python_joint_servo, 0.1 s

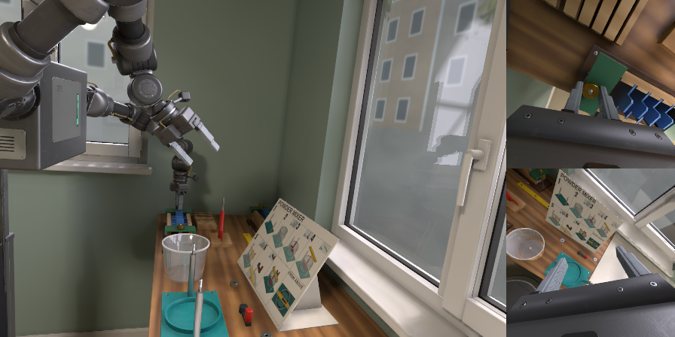R joints 133 24 -122 140 -59 -28 -38, 511 -157 463, 69 16 -70, 65 -58 50, 90. L joints 72 65 -102 84 -61 -5 -52, 443 539 109, 0 0 -100, 32 -95 0, 29. Torso joints 870. Base. Camera 488 -1034 580, 18 97 -16, 98 -17 10
right.servo_j([2.319, 0.426, -2.122, 2.437, -1.027, -0.488, -0.658])
right.gripper.move(0.090)
left.servo_j([1.253, 1.135, -1.782, 1.473, -1.059, -0.088, -0.912])
left.gripper.move(0.029)
torso.move(0.870)
base.move(0.000, 0.000, 0.000)

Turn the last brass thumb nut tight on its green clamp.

right.servo_j([2.320, 0.427, -2.122, 2.439, -1.027, -0.488, -0.656])
left.servo_j([1.282, 1.137, -1.832, 1.486, -1.037, -0.080, -1.378])
left.gripper.move(0.023)
